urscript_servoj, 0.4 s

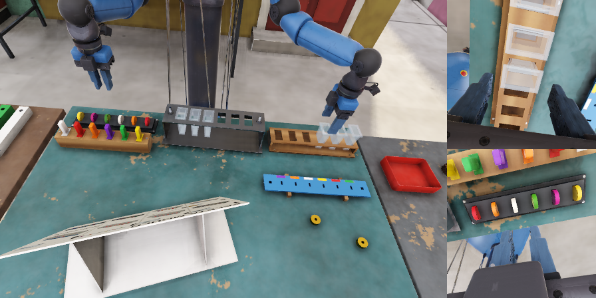R joints 10 -4 111 0 -107 -9, 401 -272 181, 0 0 -100, -2 -100 0, 24. L joints 37 13 81 0 -94 -127, 431 476 127, 0 -1 -100, 100 0 0, 72. Torso joints 845. Base. Camera 1032 87 692, -62 4 -78, -3 100 8
servoj([0.1770, -0.0705, 1.9460, 0.0022, -1.8729, -0.1597]) # right
rq_move(191) # right
servoj([0.6417, 0.2251, 1.4221, 0.0068, -1.6490, -2.2124]) # left
rq_move(59) # left
set_torso([0.845])
set_base([0.000, 0.000, 0.0000])

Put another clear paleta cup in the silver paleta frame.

servoj([0.1758, -0.0702, 1.9459, 0.0016, -1.8732, -0.1587]) # right
servoj([0.6406, 0.2256, 1.3989, 0.0038, -1.6245, -2.2113]) # left
set_base([0.000, 0.000, -0.0002])
